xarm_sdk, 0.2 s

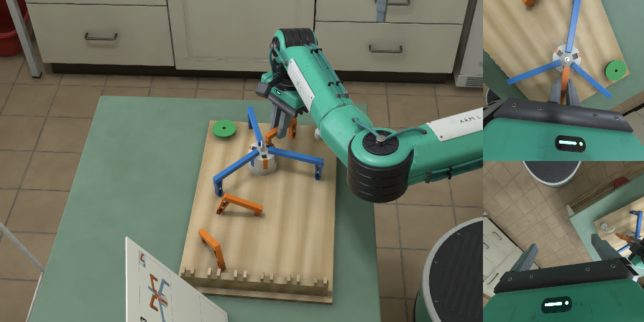R 497 19 1118, 0 0 -100, 0 100 0, 110. L 635 303 930, 8 19 -98, 91 -41 0, 11. Camera 193 1358 2032, 31 -62 -72, -90 -42 -3
right.set_servo_cartesian([497.3, 19.3, 1118.0, -179.9, -0.1, -180.0])
right.set_gripper_position(850)
left.set_servo_cartesian([634.8, 303.5, 930.4, -180.0, -11.8, 66.0])
left.set_gripper_position(84)

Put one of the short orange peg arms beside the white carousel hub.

right.set_servo_cartesian([497.4, 19.4, 1117.9, -179.9, -0.1, -180.0])
left.set_servo_cartesian([635.7, 301.6, 928.1, -179.9, -11.8, 67.5])
left.set_gripper_position(0)
